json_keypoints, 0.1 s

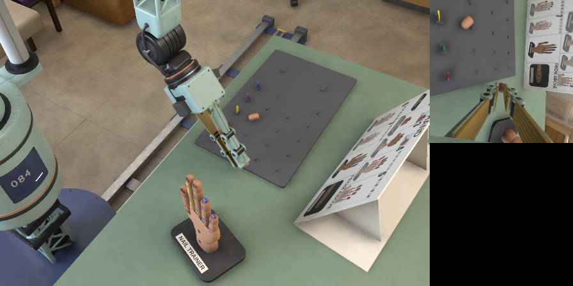R 609 306 63, 63 -7 -77, 75 -20 63, 15. Base. Camera 972 -275 968, -37 51 -78, 84 55 -5
{"arm": {"points": [533.6, 314.5, 155.4, 596.3, 309.8, 51.7, 622.4, 302.9, 73.7]}, "base": [0.0, 0.0, 0.000]}

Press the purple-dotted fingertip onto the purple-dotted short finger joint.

{"arm": {"points": [525.0, 323.3, 152.0, 594.3, 313.5, 53.5, 614.8, 312.5, 71.9]}, "base": [0.0, 0.1, 0.000]}
